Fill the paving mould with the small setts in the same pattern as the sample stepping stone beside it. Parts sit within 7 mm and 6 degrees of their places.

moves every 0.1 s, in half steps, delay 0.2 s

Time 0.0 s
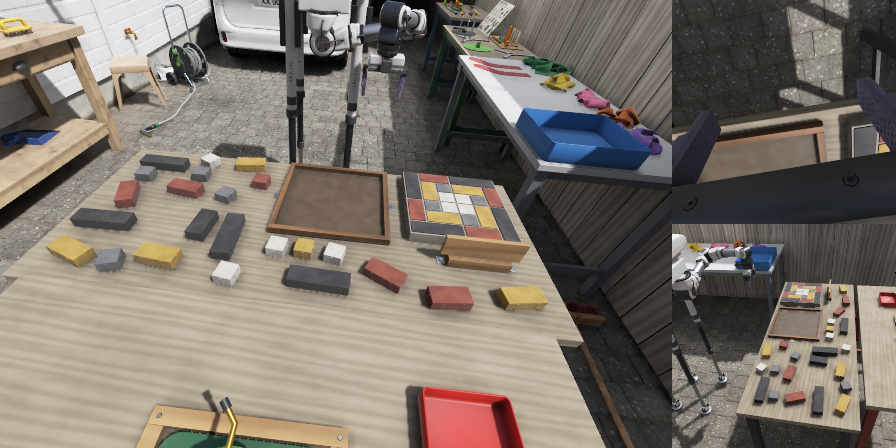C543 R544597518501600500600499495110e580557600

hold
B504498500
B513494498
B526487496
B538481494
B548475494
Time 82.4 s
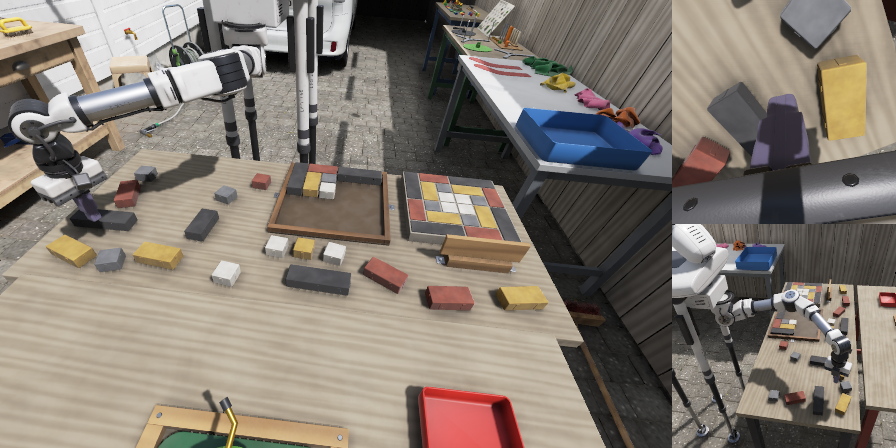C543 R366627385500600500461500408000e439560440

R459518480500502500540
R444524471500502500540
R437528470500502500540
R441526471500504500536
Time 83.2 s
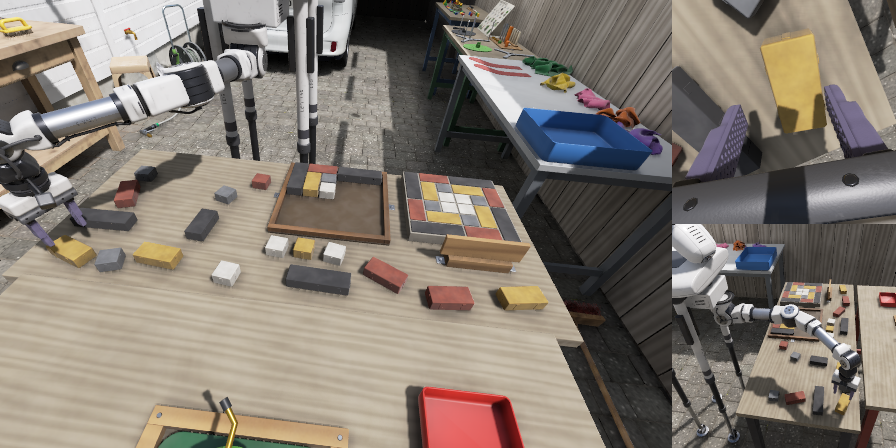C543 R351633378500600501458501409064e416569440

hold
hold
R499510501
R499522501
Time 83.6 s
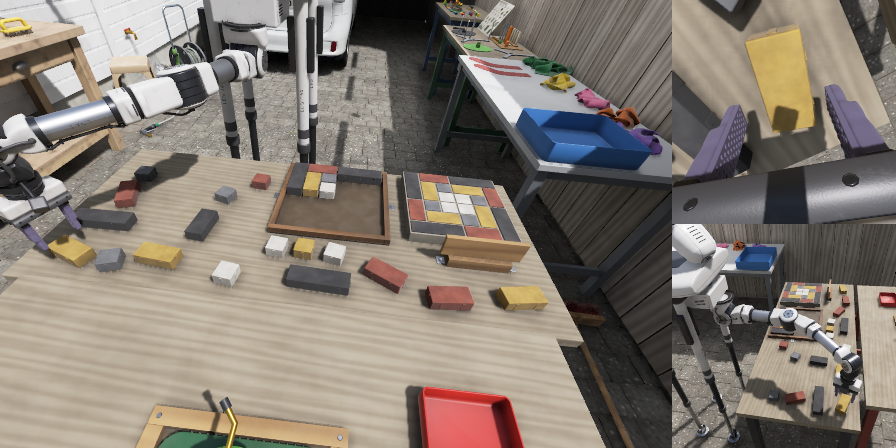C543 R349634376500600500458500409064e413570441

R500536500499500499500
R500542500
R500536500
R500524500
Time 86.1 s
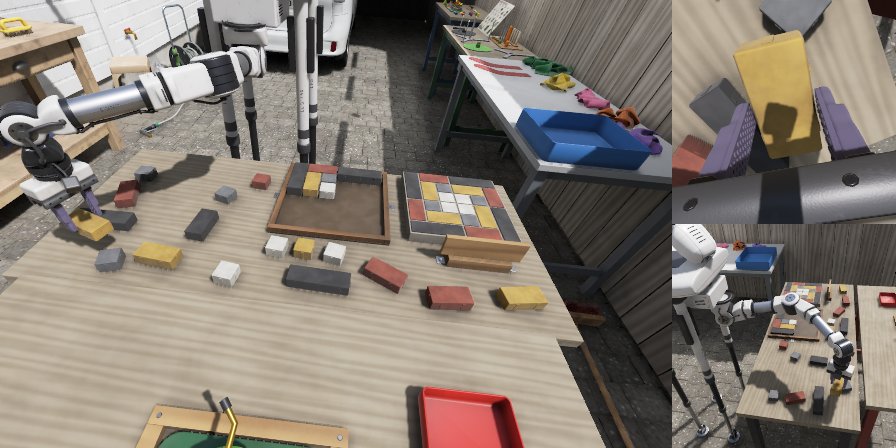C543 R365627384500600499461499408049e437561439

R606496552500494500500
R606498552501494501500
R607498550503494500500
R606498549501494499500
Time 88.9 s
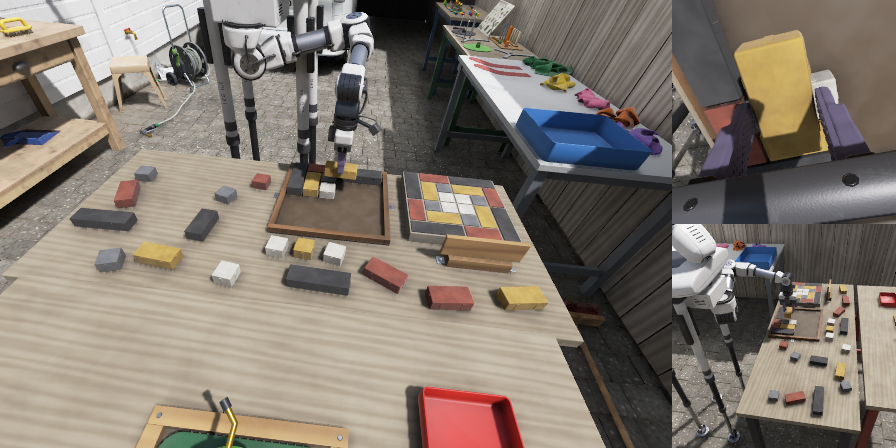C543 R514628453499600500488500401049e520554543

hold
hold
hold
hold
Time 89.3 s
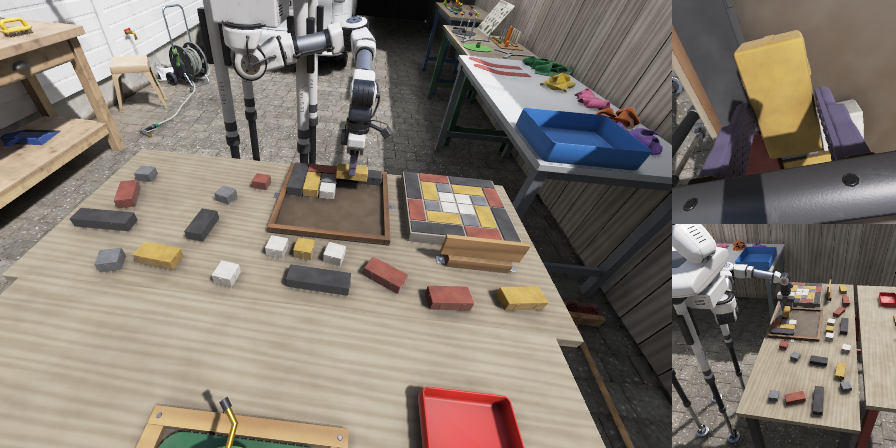C543 R521632456499600500489500401049e520557546

hold
R507504498500500497500
R513512496500498497500
R510524496
R503534497
R497532503
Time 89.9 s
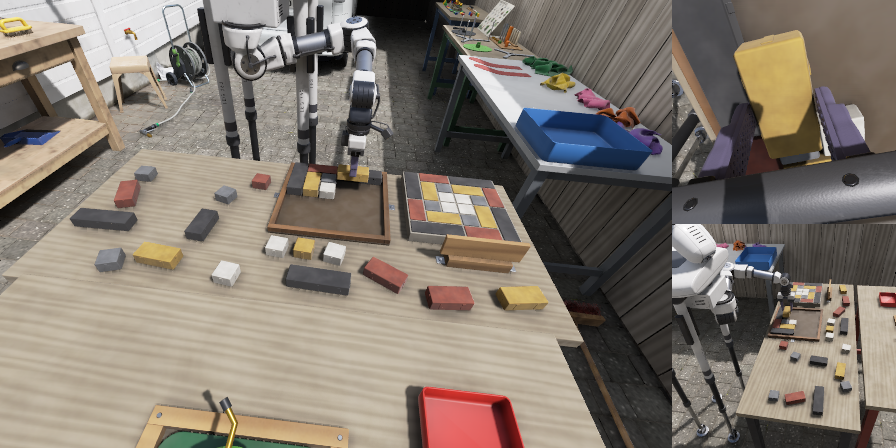C543 R522633456500600500490500401049e520558546

R493522507
R495512509
R494508506
R497506503
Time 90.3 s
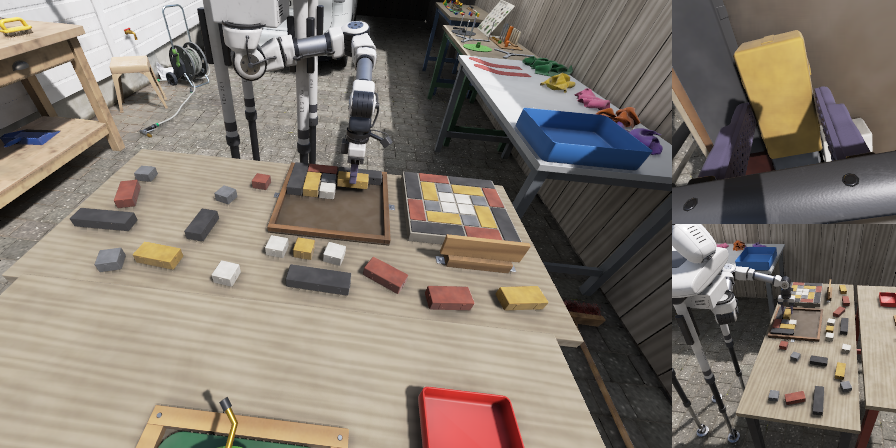C543 R522639456500600500490500400049e521561545

R499506501500500500515
hold
hold
hold
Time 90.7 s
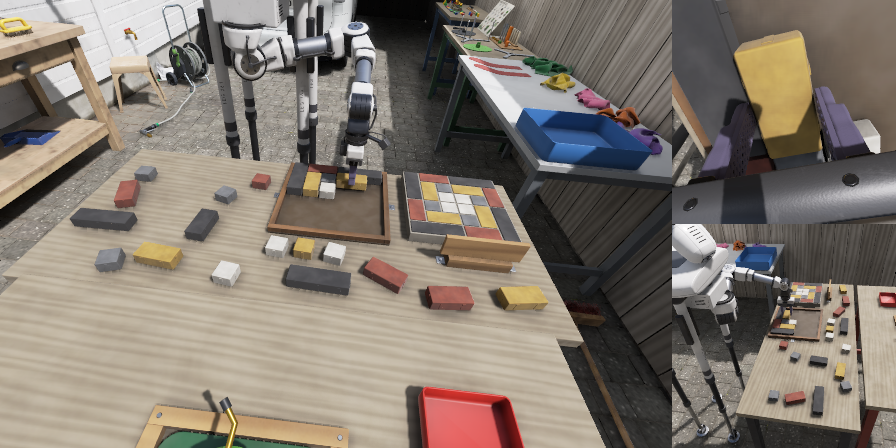C543 R522641457501600500490500400049e521561546

hold
hold
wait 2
R500486500
R496474499500502500500
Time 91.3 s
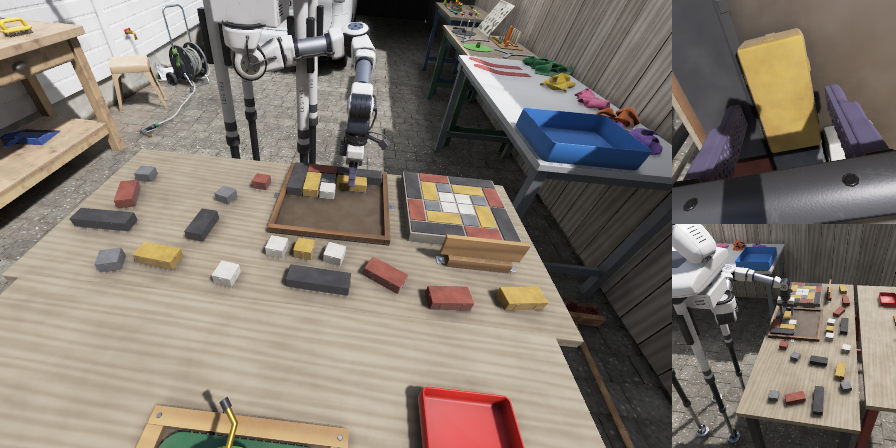C543 R522641457500600500490500400064e521561546

R479466496500506500500
R456470494500510500500
R428476489500514500500
R404484485500520500500
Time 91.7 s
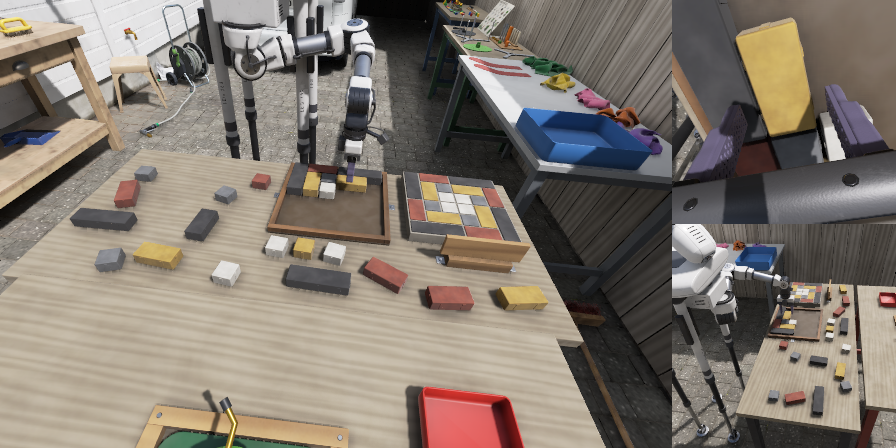C543 R520637457500600500489500401064e520559546

R391492484500522500500e505496466
R388496484500524500500
R387500485501524501500
R388500484501524501500
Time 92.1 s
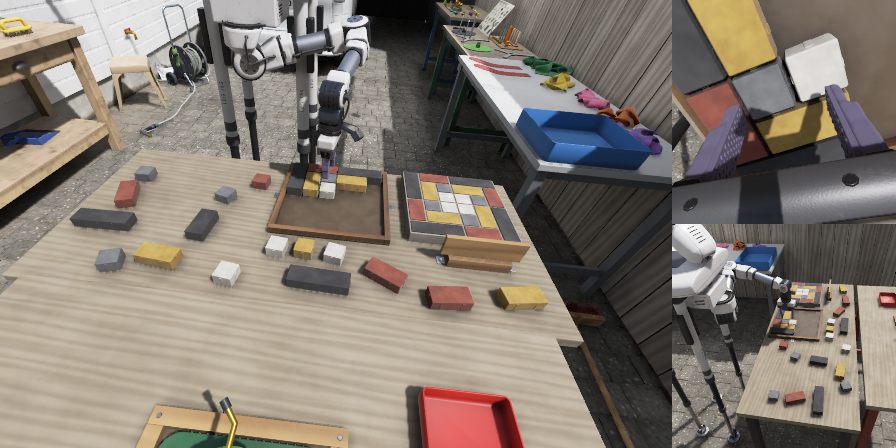C543 R499633454501600499474500403064e521556542

R388500484500522500500
R388500484499522501500
R388500484499524501500
R389500482501524501500
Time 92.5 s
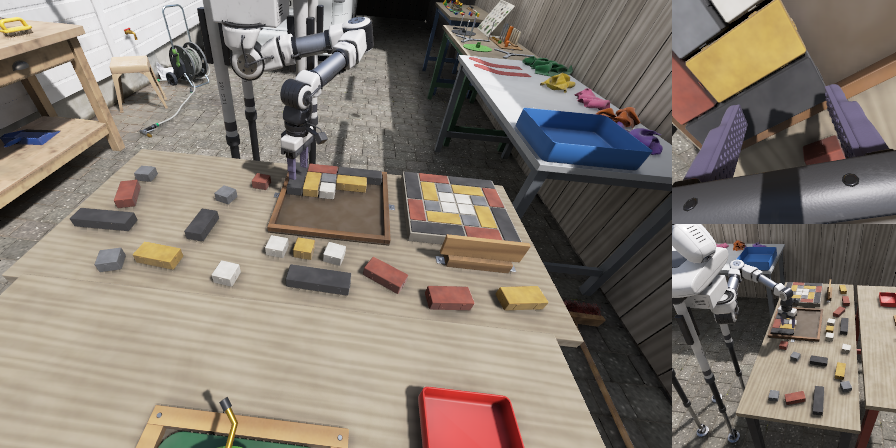C543 R476633451501600500459500409064e521555529

R389500482501524501500
R388500484500524500500e480508394
R388500484499524501500e470508393
R388500484500522500500e462506389
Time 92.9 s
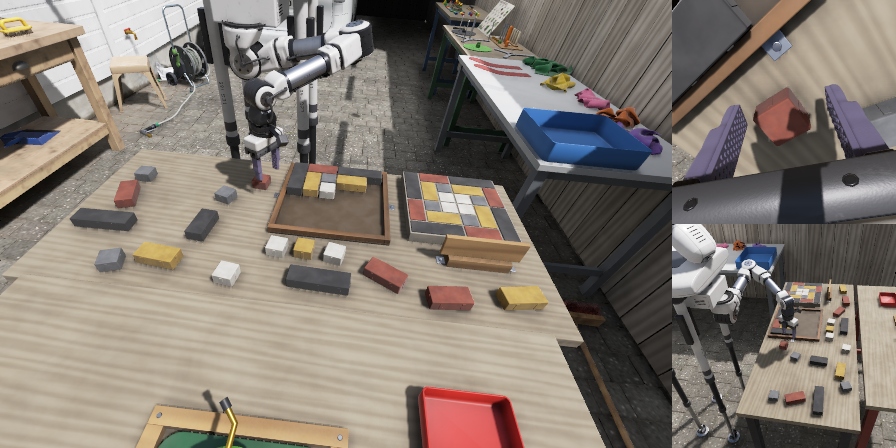C543 R454633447500600500444500417064e519554510

R389500485501522501500e451502389
R388500484501524501500e444504391
R389500482500524500500
R389500482500524500500
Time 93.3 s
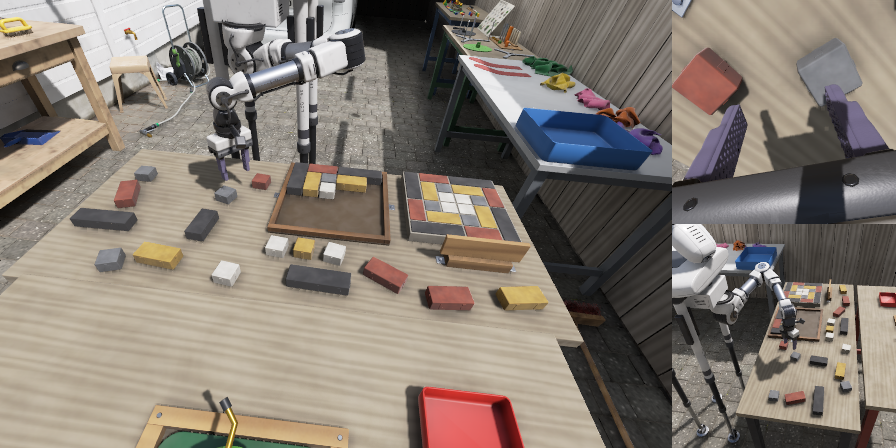C543 R431633444500600500431500427064e511555487

R389500482499522501500
R388500484500522503500
R388500484499524501500
R388500484500524500500
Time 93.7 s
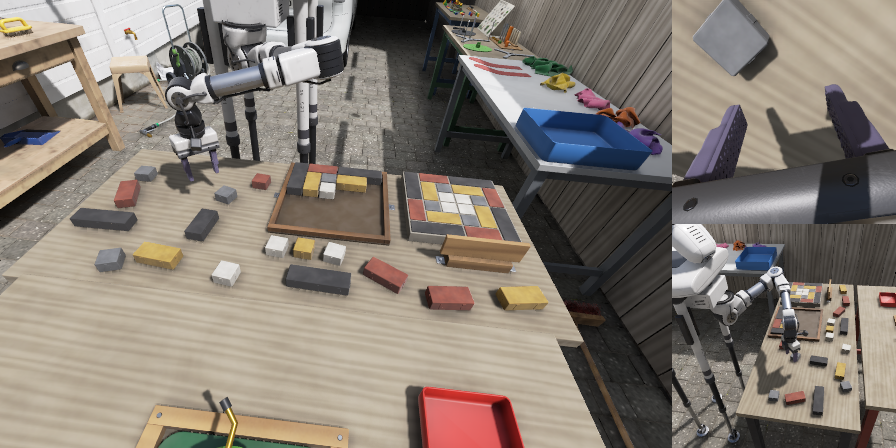C543 R411633441501600500421500438064e496556466

R388500484500524500500
R389500482500522500500
R389500482499524501500e399522450
R391500484499524501500e402522458
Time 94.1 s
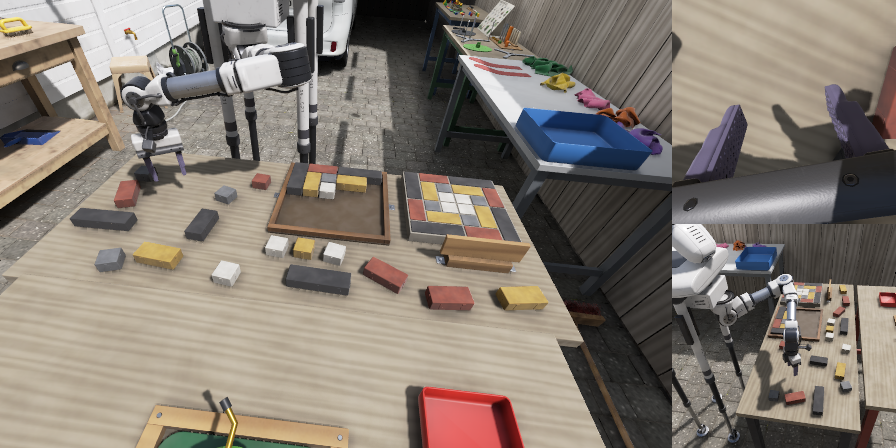C543 R385633438501600500411501454064e476557451

R395502485500522503500
R405504486500520500500
R429506490500514500500
R455506492499510501500
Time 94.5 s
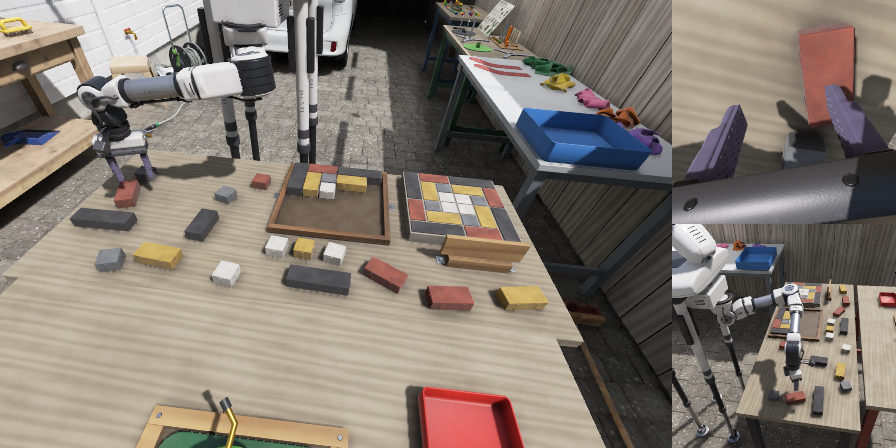C543 R363633435500600500405500469064e455561442

R479504496
hold
R499500499
hold
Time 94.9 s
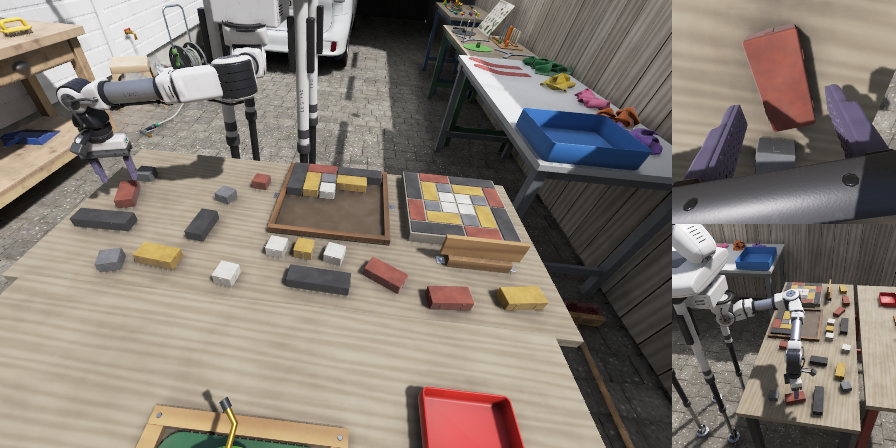C543 R354634434500600500403500475064e445563440

R501502499
R501512501
R501526501501498499500
R501540501
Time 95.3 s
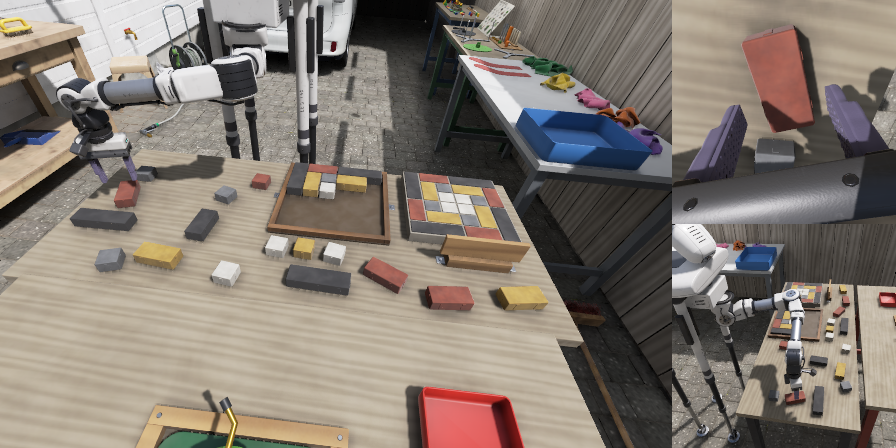C543 R354635433500600500403500475064e445563440

R500548500
R500542500
R500528500
R500514500
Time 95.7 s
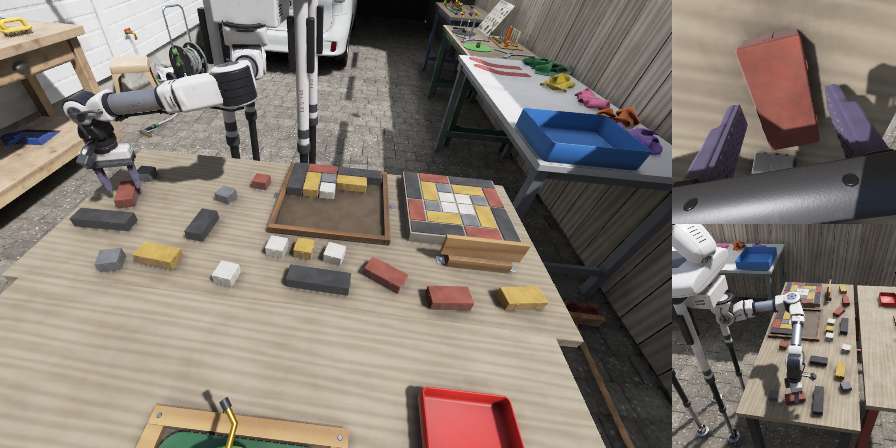C543 R355643434500600500404500474064e444566439

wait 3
R501500501500500500460
R500500500500500500460
R500500500500500500460
hold
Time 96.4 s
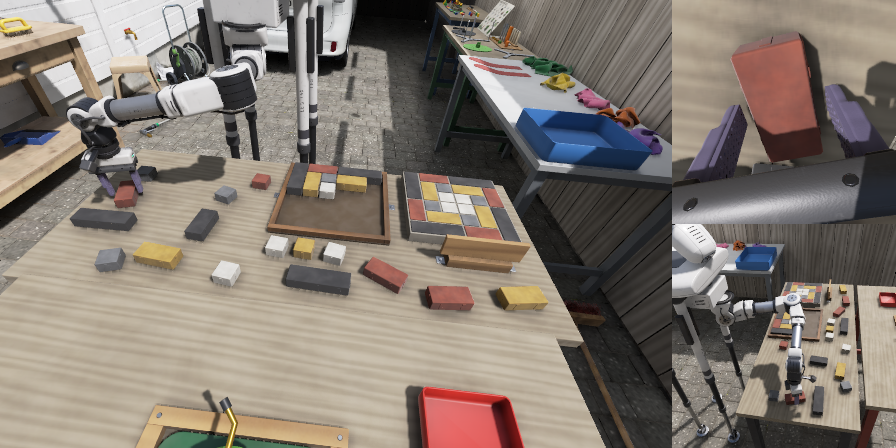C543 R355645434500600500404500474064e444568439

R500500500500500500460
R500500500500500500490
R500492500500500500490
R500478500500500500490
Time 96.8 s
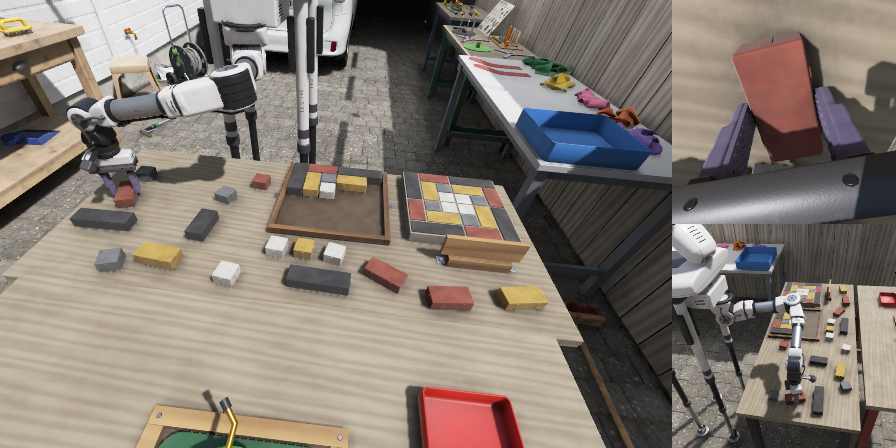C543 R355645434500600500404500474049e444568439

R506454500
R514434500
R538428498499504501500
R569438497500508500500
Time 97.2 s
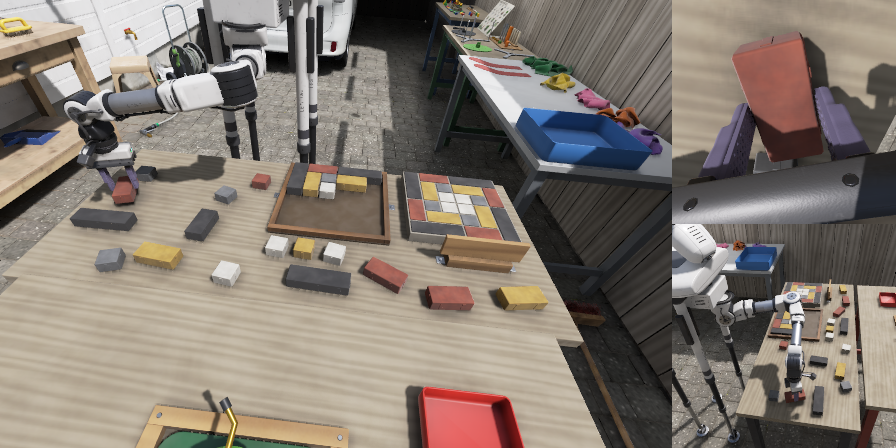C543 R355640434500600500404500474049e444566439

R598458497500508500500
R610476498500508500500
R615488496500510500500
R617496496500510500500
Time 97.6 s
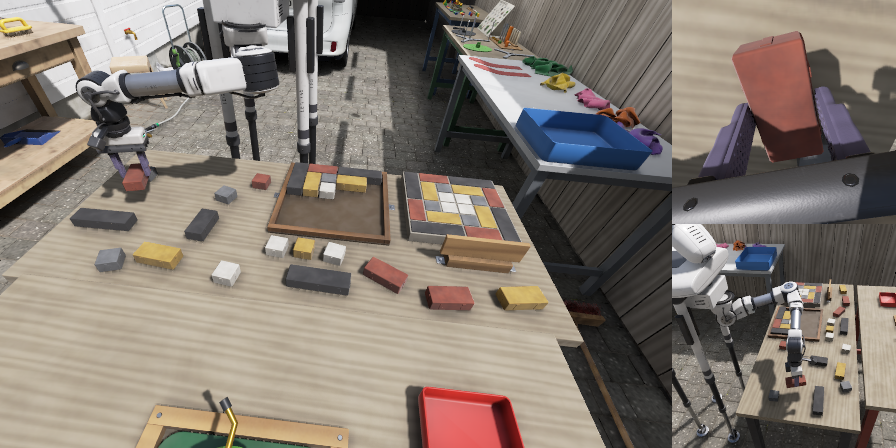C543 R367630433500600500403500478049e458559443

R617498496500510500500e603506555
R616498498500510500500
R616498498500510500500
R615500496500510500500
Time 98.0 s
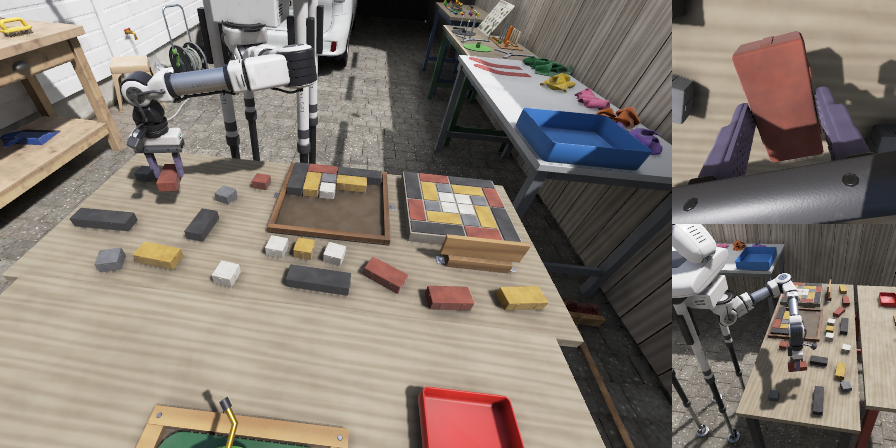C543 R394628432500600500401500485049e480558453

R616498495500510500500
R616498495500512500500
R617498496500510500500
R616498498500510500500
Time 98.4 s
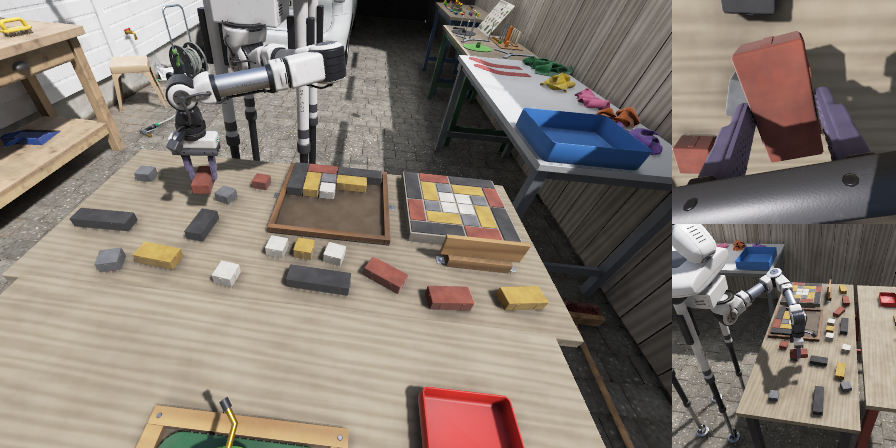C543 R418628431499600500400499493049e498559468

R616498498499510499500
R615498496499510499500
R617500496501510499500
R617500496501510499500
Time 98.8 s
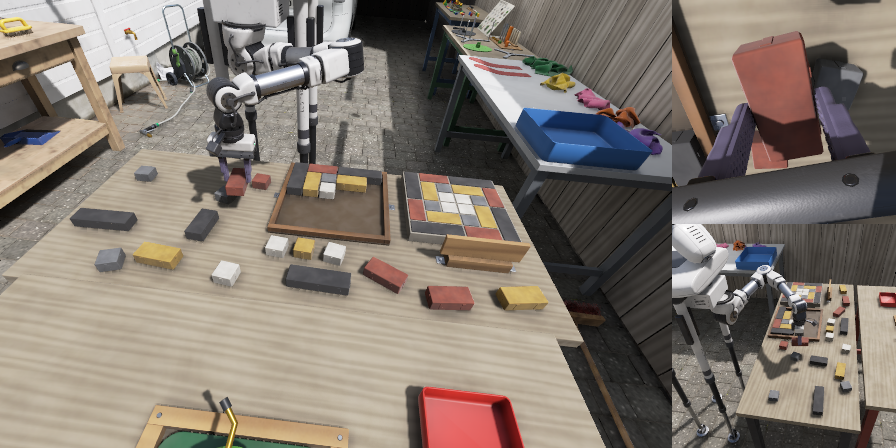C543 R442628430499600500400499500049e511560485

R613504498500510500500e527520567
R606510497499510499500e522522560
R586516497500508500500e515516545
R555520498
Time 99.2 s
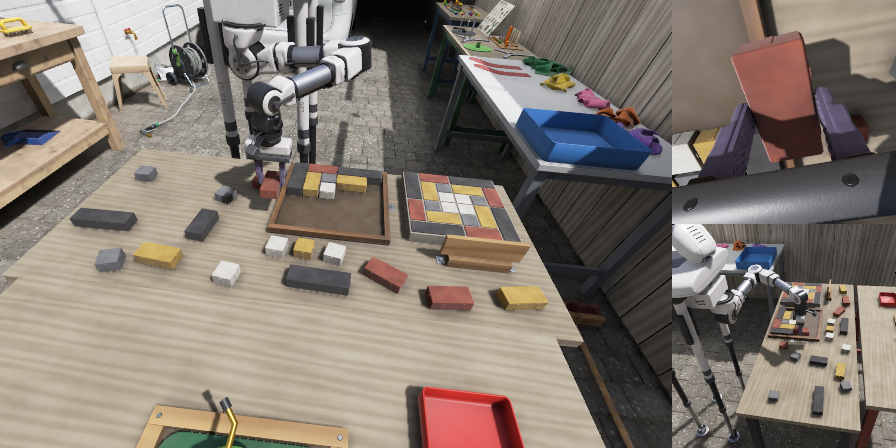C543 R465629430499600500400499507049e519562501

R527516498500502500500
R508510500
hold
hold
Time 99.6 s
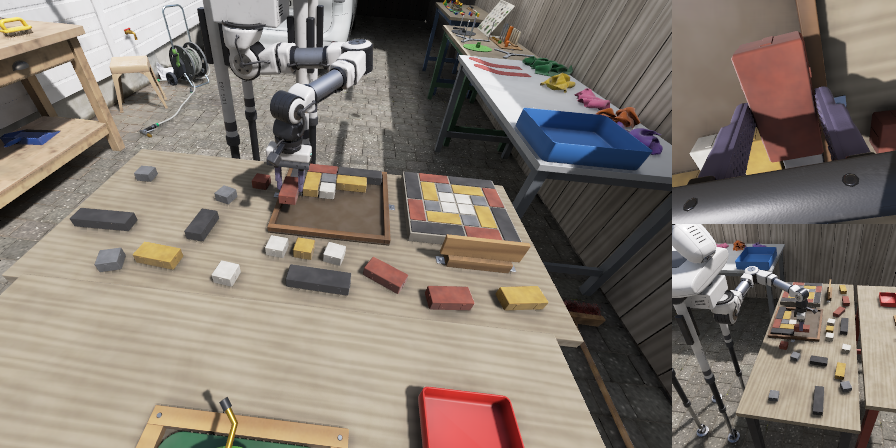C543 R475633429500600501401500510049e521565507

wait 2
R501504499499500499500
R501514499
R501524499
R500528500
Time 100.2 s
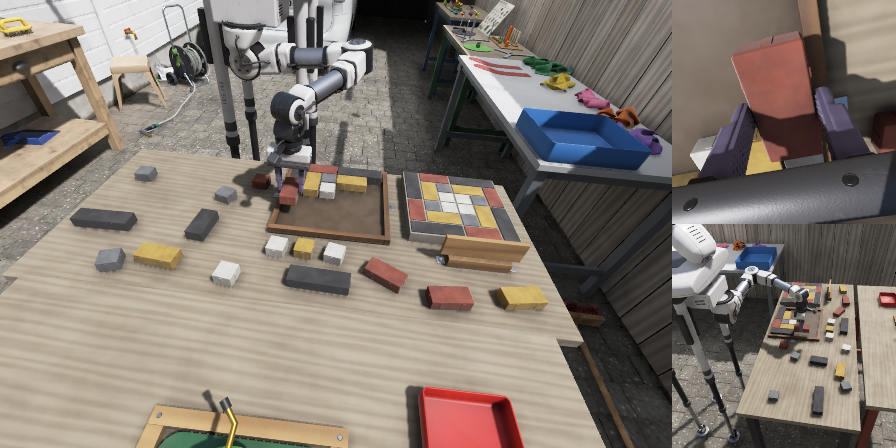C543 R475634429500600500401500510049e521565508

R499528504
R499524507
R497522509
R496518504
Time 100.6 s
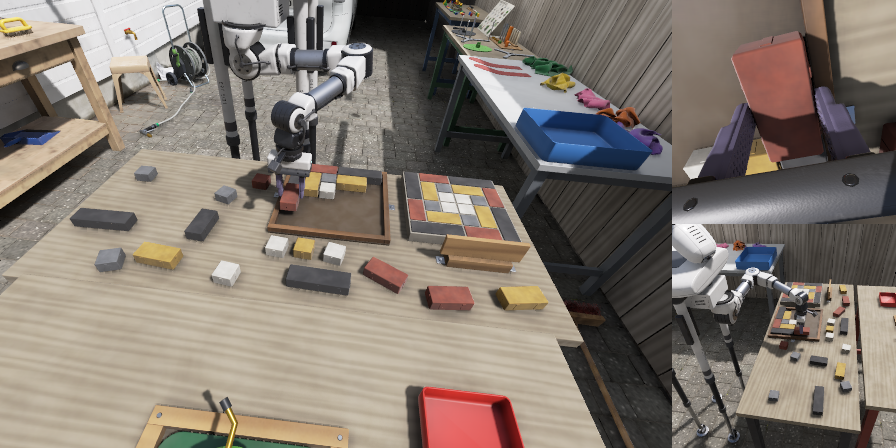C543 R476639429500600500401500511049e521568507

R496512501
R497508500500500500515
hold
hold
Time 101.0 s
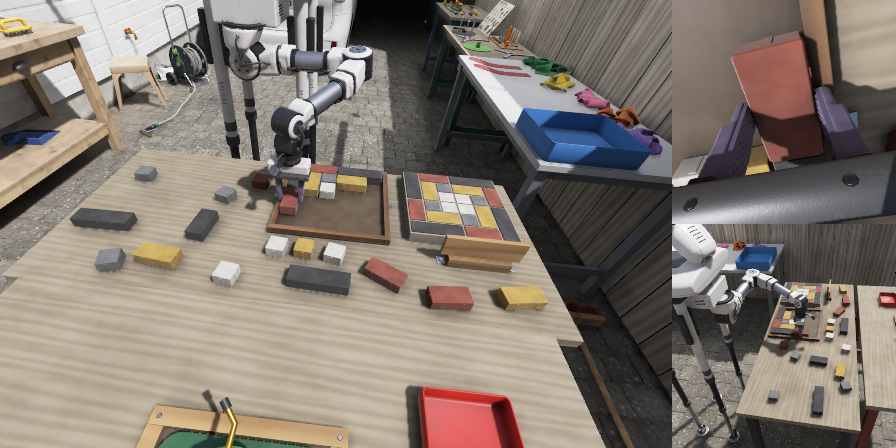C543 R475643430500600500401500510049e521570507

hold
hold
R500500500
R500502500
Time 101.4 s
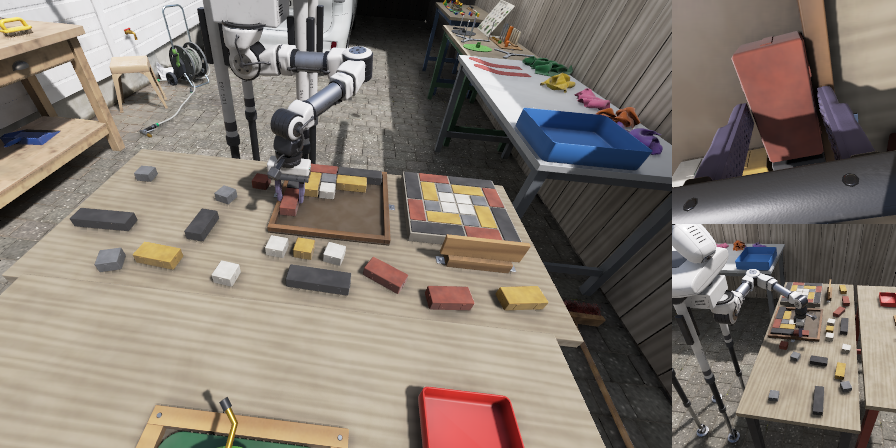C543 R475644430500600500401500511060e521570507

hold
hold
hold
R500486500
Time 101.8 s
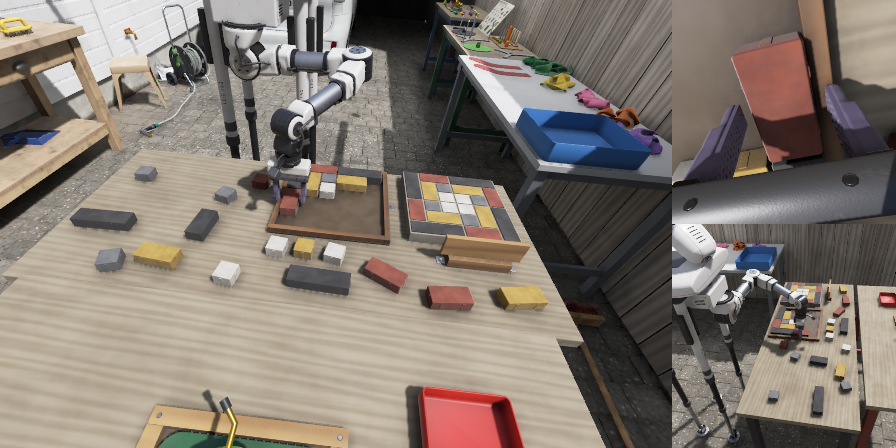C543 R475644430500600500401500510064e521570507

R497472500
R483460503500502500500
R463458506500506500500
R434464508500512500500
R410474510500516500500
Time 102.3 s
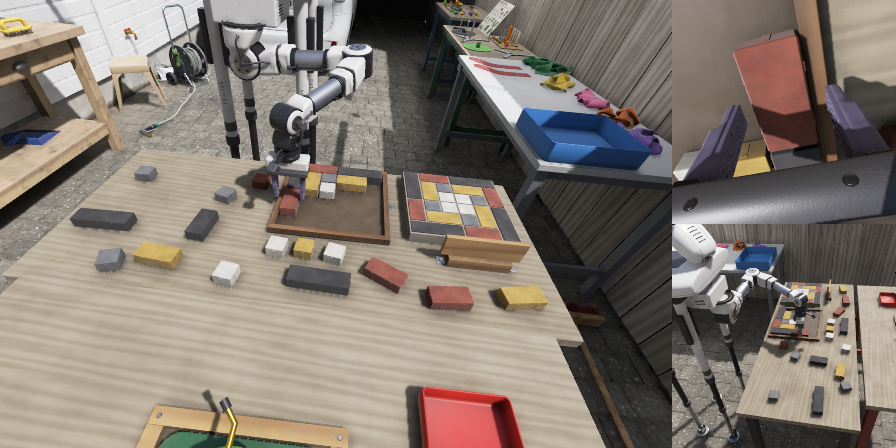C543 R474639430500600500401500511064e521568507

R396486513500518500500
R391494515500518500500
R391498515501520501500e473506430
R393500513501520501500
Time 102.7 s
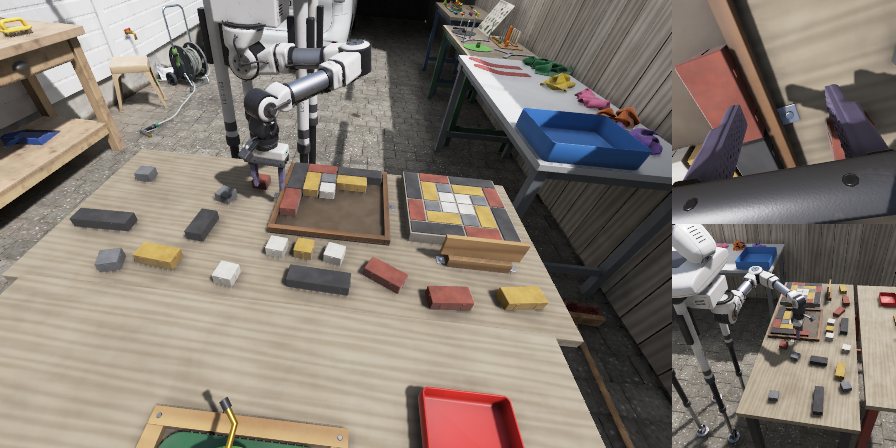C543 R457634432500600499402501521064e518564499

R398504513501518501500
R410504513500514500500
R432506510500512500500
R458506506
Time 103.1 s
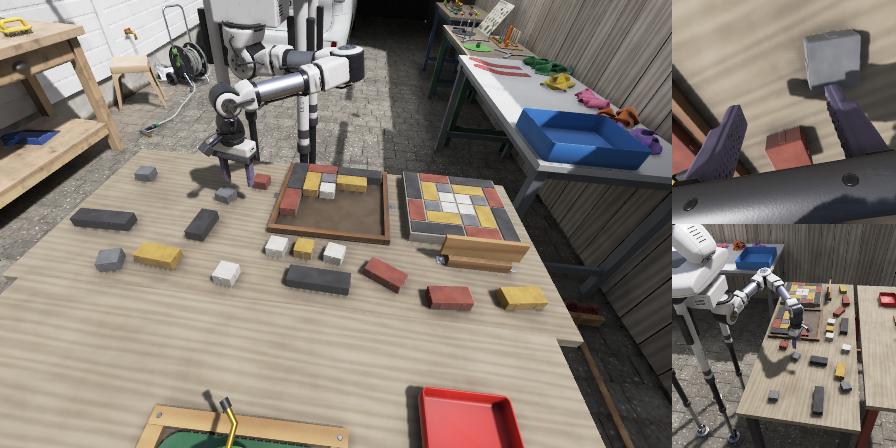C543 R438633435500600500405500532064e512564484

R480506503500504503500
hold
hold
hold
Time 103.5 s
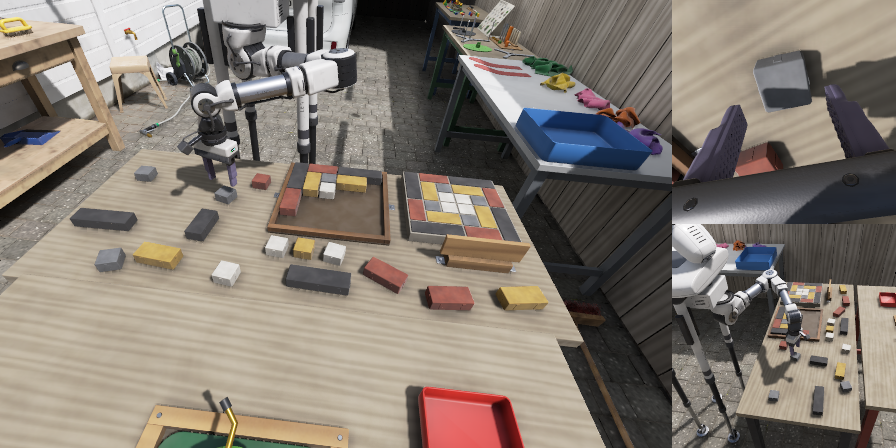C543 R425635437500600500408500539064e507565477

R500510497
R500522497
R500536500500500497500
R500542500
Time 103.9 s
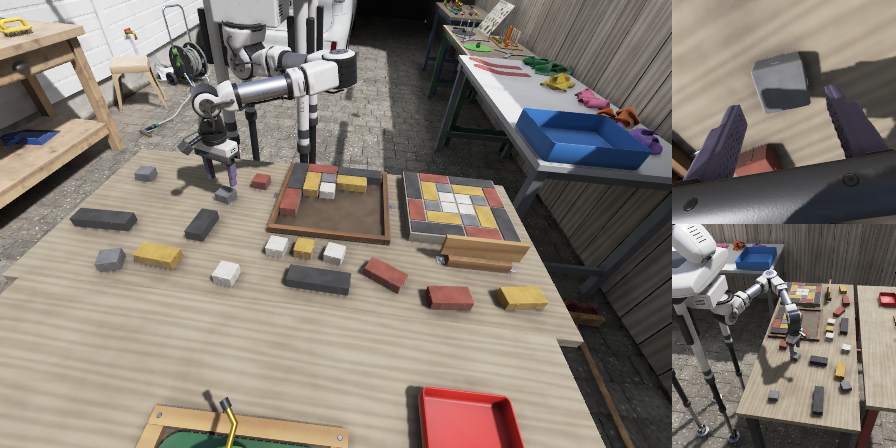C543 R425635437499600500408499539064e507565477

R500536500
R500524500
R500512500
hold
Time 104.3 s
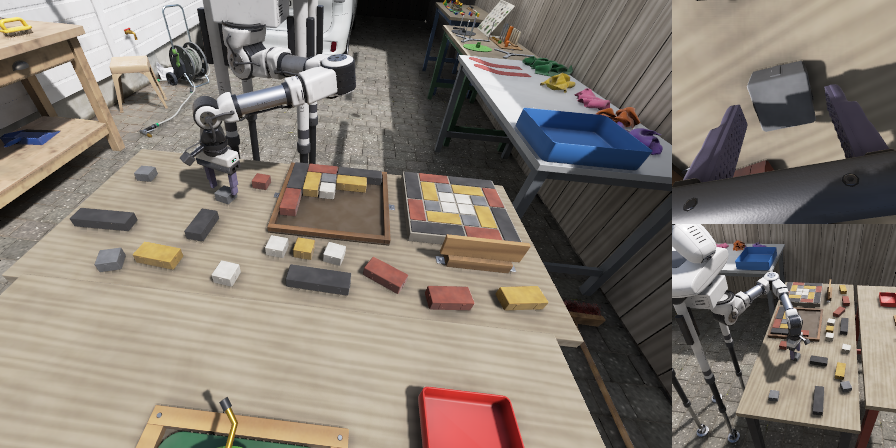C543 R425643437501600500408501539064e506569475

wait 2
R500500500500500500460
R500500500500500500460
R500500500500500500460
hold
R500500500500500500460
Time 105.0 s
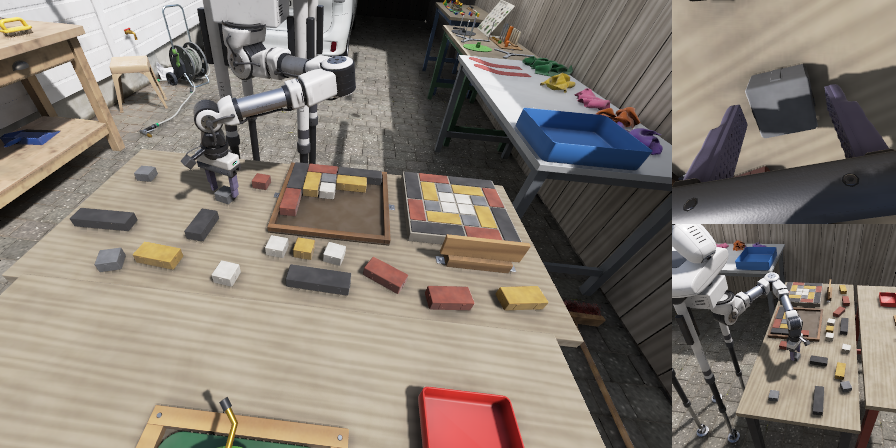C543 R425644437501600500408501539064e506569475

R500500500500500500490
R500492500500500500490
R500480500500500500490
R504460501
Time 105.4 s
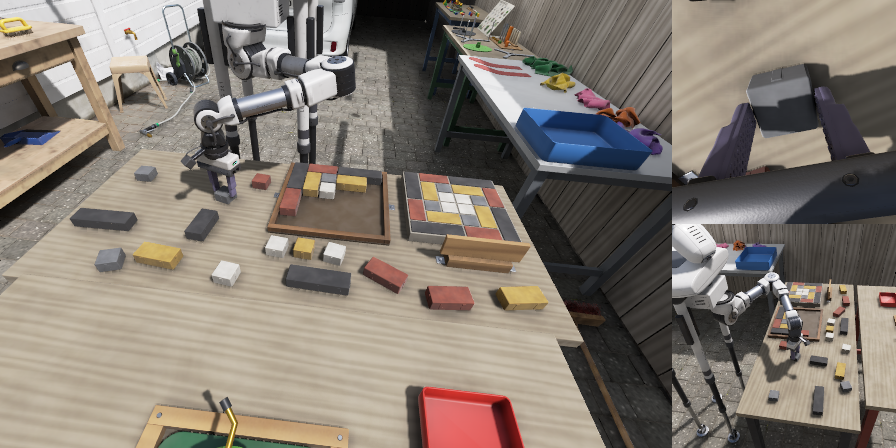C543 R425644437501600500408501539049e506569475

R511442500500506500500
R527436498500514500500
R544444498500526500500
R558460497500534500500
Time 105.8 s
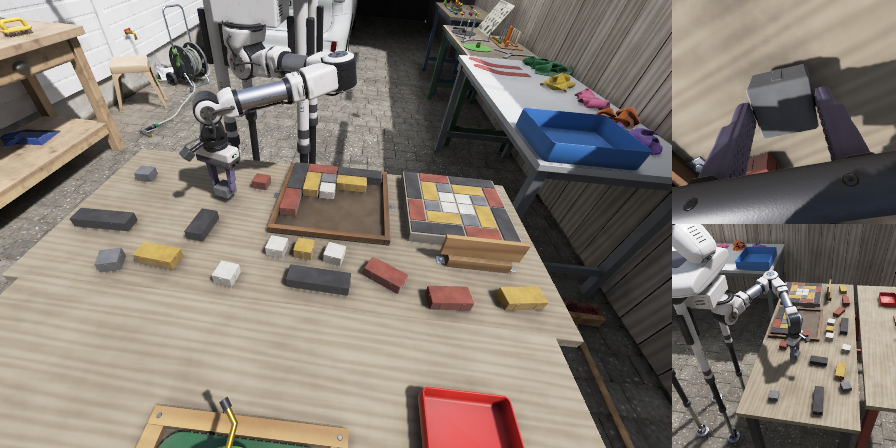C543 R426637437501600500409501541049e507565477

R565474499500536500500
R566484497500536500500e531510555
R566492497500538500500
R565496496500538500500
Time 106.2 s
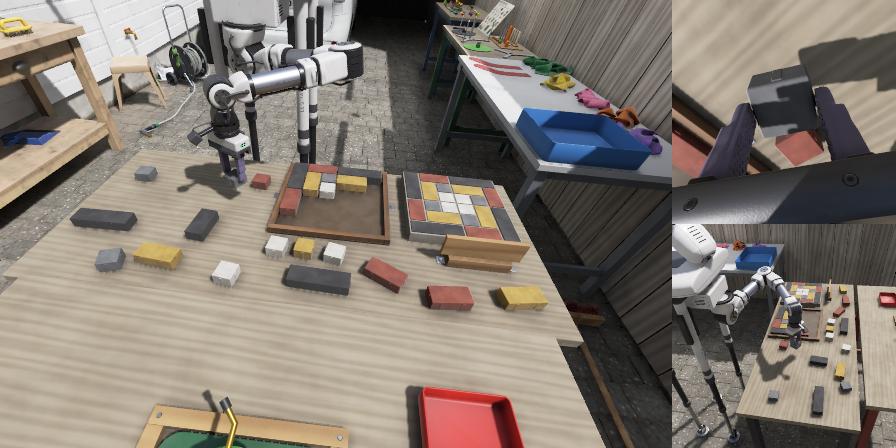C543 R437628436500600500419500559049e512562486

R565498496500538500500
R564498497500538500500
R565500499500538500500
R565500499500538500500
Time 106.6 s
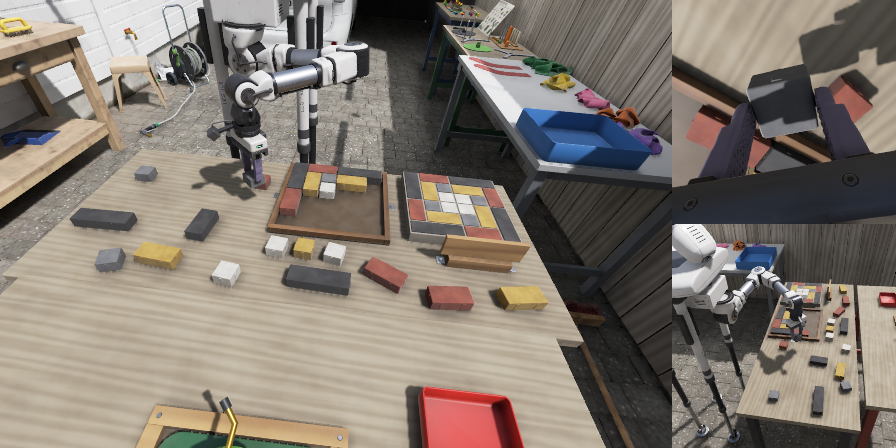C543 R448627436500600500435500576049e517565497

R565500496500536500500
R565500496500536500500
R566500497500538500500
R565500499500538500500
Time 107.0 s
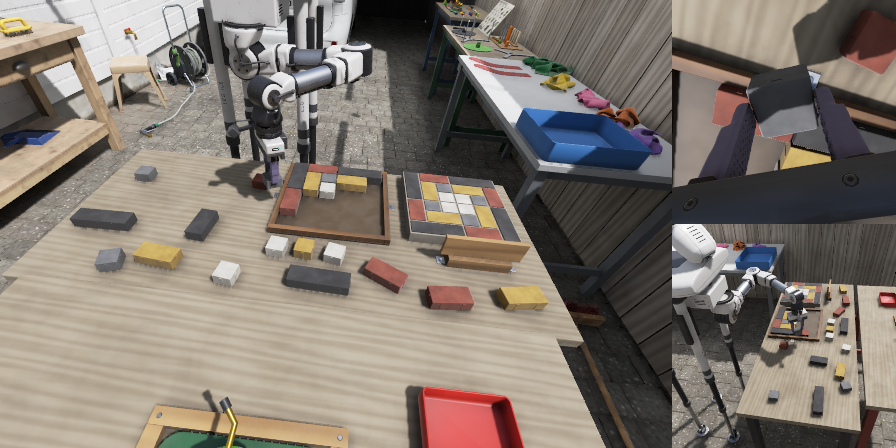C543 R463627435500600500460500592049e521566506

R564502497499538499500
R564506497499538499500
R564512497500538500500
R555516498500532500500
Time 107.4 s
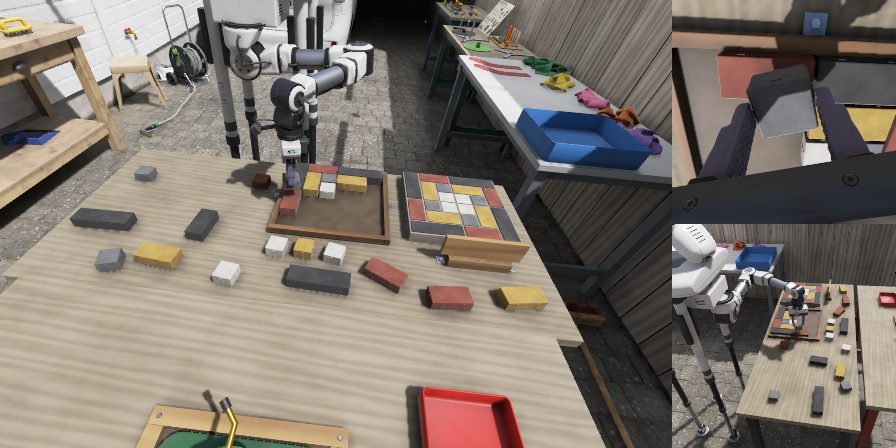C543 R477628434500600500485500599049e522568513

R540520499500522500500
R520518500500512500500
R507510498
hold
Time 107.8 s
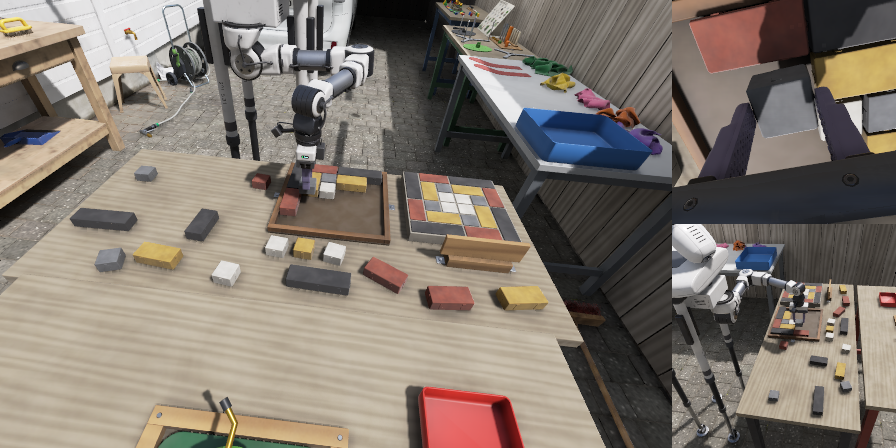C543 R488631434500600501507499600049e523571518

hold
hold
R500506500499502499500
R500514500
R500522500
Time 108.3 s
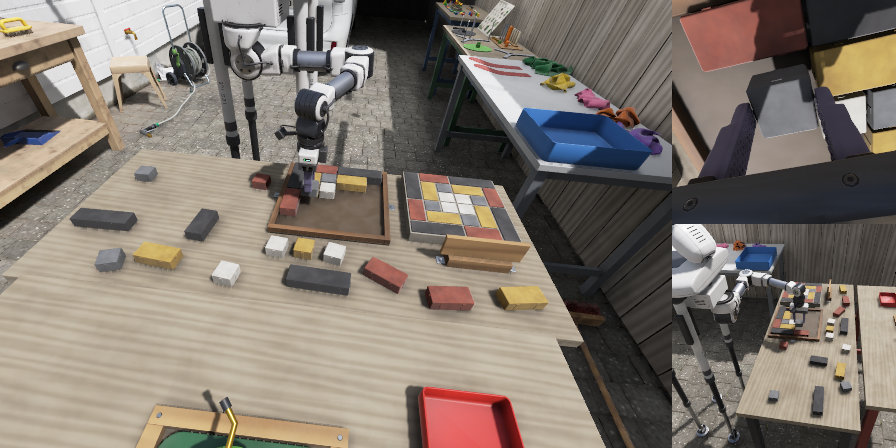C543 R489632434500600501509499600049e523571518

R500526500
R497526503
R493522507
R493516507
